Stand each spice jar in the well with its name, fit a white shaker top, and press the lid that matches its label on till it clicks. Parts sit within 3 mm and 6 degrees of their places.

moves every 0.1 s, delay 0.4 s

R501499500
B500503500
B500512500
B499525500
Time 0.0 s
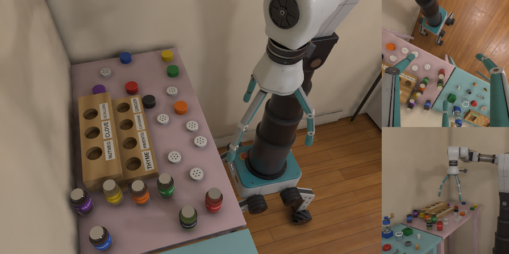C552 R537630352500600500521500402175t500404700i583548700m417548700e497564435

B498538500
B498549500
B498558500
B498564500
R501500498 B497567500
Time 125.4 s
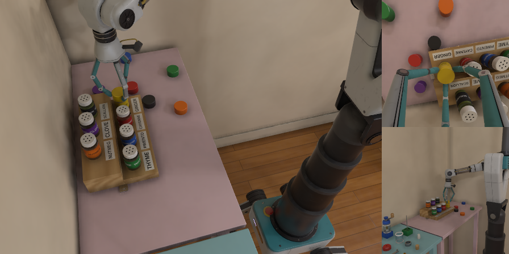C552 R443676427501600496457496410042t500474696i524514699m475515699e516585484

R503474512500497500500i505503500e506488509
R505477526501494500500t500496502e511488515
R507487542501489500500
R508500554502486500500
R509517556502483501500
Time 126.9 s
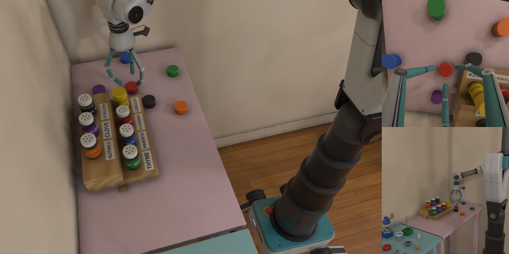C552 R447688455500600500490500401058t500465699i531518699m470518699e526586494

hold
R501505498
R501511498
R501517498
R500517499t500503500i498499500m502499500
R501514499t500508500i493496500m507496500
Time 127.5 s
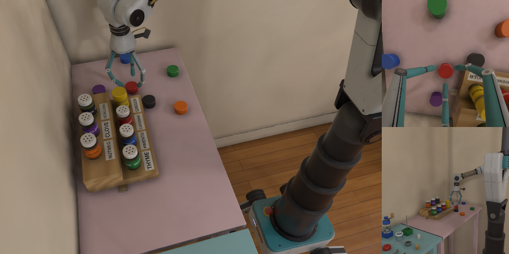C552 R447689455500600500490500400058t500465699i531518699m470518699e526587494

R501509500t500511500i490495500m510494500
R502504500t500501500i499500500m501499500
Rt500513496i484491495m517490494
R502501499t500531489i463478484m538478483
Rt500546480i446469470m555468469
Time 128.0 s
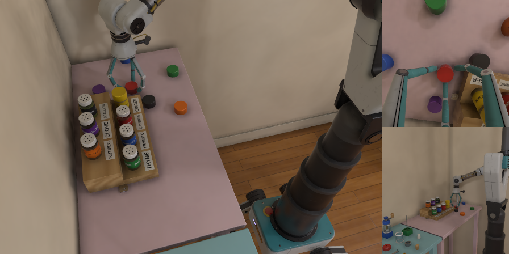C552 R447696454500600500490500400044t500472699i525514699m475514699e525589492

R501499499i447469470m554468469
Rm553467469
R501492499t500542482m553466468
R501480498m553465468
R501462495500501500500
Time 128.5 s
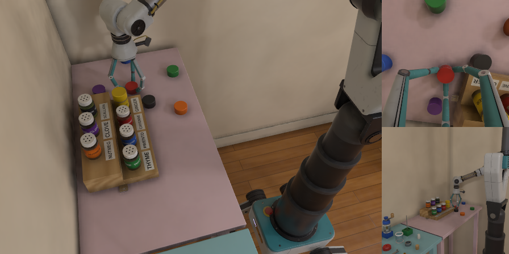C552 R447696455500600500490500400038t500476697i522514698m478515698e525590492

R502445491500502500500
R502434482500503500500e502479505
R503432472499504500500e498478501
R503439459499506500500e490481493
R504451446498507500500i447469469e484487486
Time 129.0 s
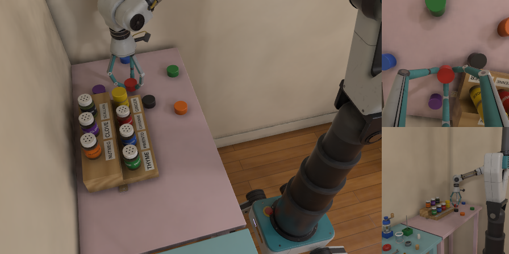C552 R447687454500600500489500401038t500476697i522514698m478515698e526587494

R504466436498507500500e480493480
R504479429498507500500e476497474
R505491427498507500500
R505500429498506500500
R504507440499505500500
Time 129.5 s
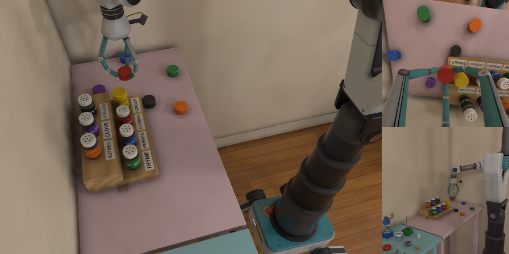C552 R447665438499600498482498402038t500476697i522514698m478515698e523580492

R503512457499504500500
R503513474
hold
Rt500541483i446470469m553464468
hold
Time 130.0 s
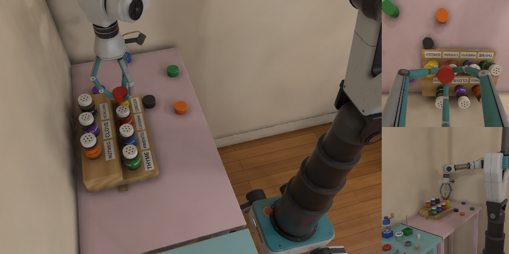C552 R448665412499600496474496403038t500476697i522514698m478515698e513581480

hold
hold
R501505499501500500500t500542483i449468470m554467468
R501510499502500499500
R501515499
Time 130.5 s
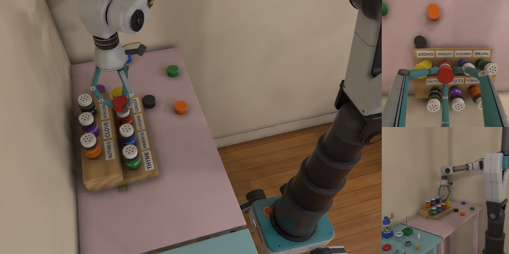C552 R448668409499600496473496404038t500476697i520515698m476513698e512583478

R501516499502500499500
R501515499
R501515499i450467470m555468468
R501514499e499505497
R501515499m556467467e499505497
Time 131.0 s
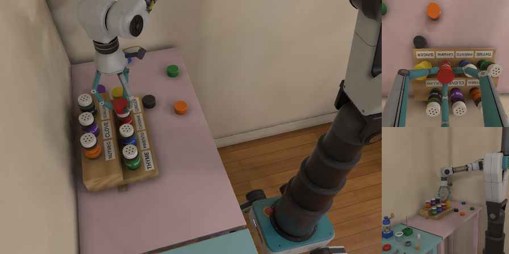C552 R448672409500600497473498404038t500476697i520515698m476513698e511584477

R501515499e499505497
R502519500e500508498
R502519500t500543481i449469470m554468469e500509498
Re500507499
hold
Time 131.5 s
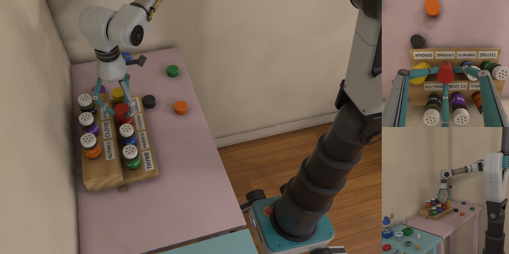C552 R448676409499600498473498404038t500476697i521514698m477514698e511586475

hold
hold
hold
R502507501t500523493i472483489m529483489
R502499501t500499500i500500501m500500501
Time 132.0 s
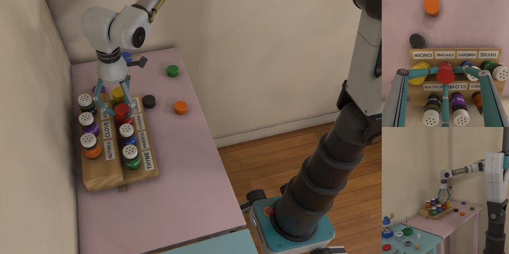C552 R448677409499600498473497404038t500475696i521514697m478514698e510586475

R502497500
R502497500t500498500i501500500m499500500
R502496500t500498500i501500500m499500500
R503494500t500498500m499500499
R502485499t500494501i506502500m495502500
R501475500t500493502i506502501m495502501
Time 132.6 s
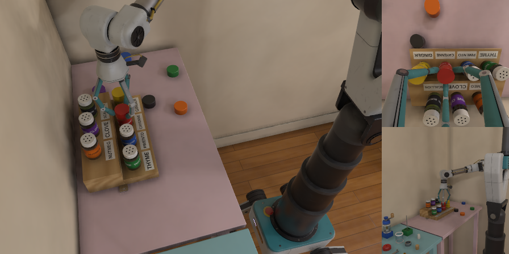C552 R448677409500600498473498404043t500473696i523515698m476515699e511586476

R495467508500498500500t500495502
R488466518500495500500t500498502i503501501m498501501
R477474533501491500500t500499501
R468485543501488500500e502491504
R462497551501485500500
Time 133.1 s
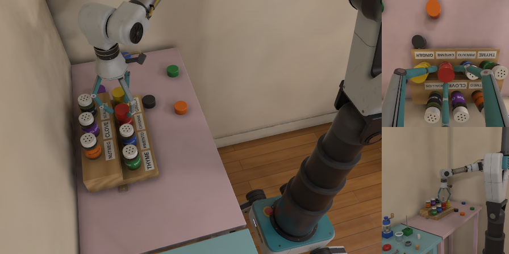C552 R448672409500600498473498404055t500466698i529517699m471517699e511584477

R461505554501483500500
R461512555501481501500
R462517554501481501500
R464526551501481501500
R467533546501481501500
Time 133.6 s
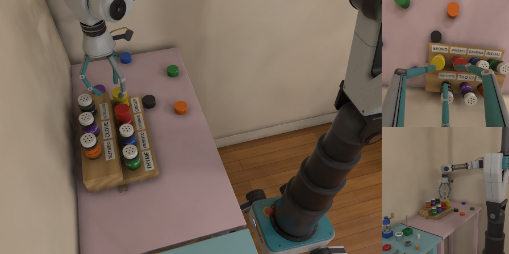C552 R437665424501600498487499401058t500465699i531518699m469518700e512581478

R473541538501483501500e490519476
R481545528501485501500e489521474
R489540517501489502500
R495531509501493502500
R499518503
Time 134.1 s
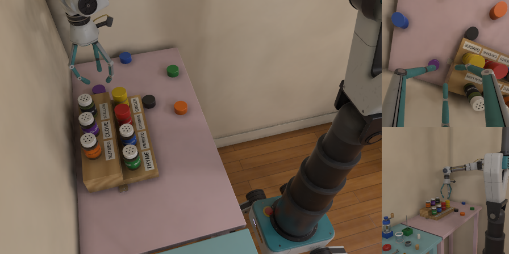C552 R423675445501600499512499401058t500465699i531518699m469518700e509586472

hold
hold
hold
R502499499
hold
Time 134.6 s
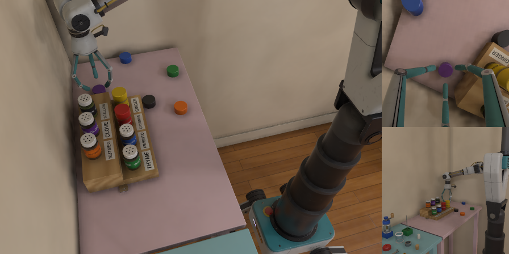C552 R418688451500600500524500403058t500465699i531518699m469518700e507591468

R502502499
R502508498
R503514498
R503517498
R502516498t500505500i495497500m505497500
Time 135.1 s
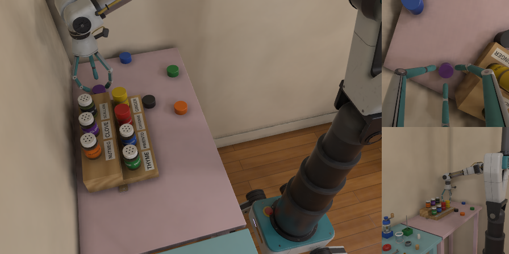C552 R418689451500600500524500403058t500465699i531518699m469518700e507591468

R502512499t500511500i490495500m510494500
Rt500507500i495497500m505497500
Rt500512497i485492496m515491496
Rt500526490i466480486m534480485
Rt500542482i449470472m552470471
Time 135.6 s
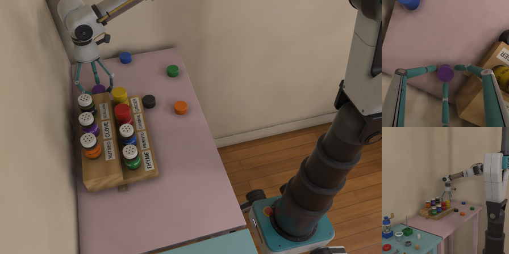C552 R418695451500600500524500403048t500470699i526515699m474515700e507595465

Rt500544480i446468468m556467467
R502499499t500543482i446468468m555466467
R502497499t500541483m554465467
R502488499i445468468m554464467
R502475498500499500500
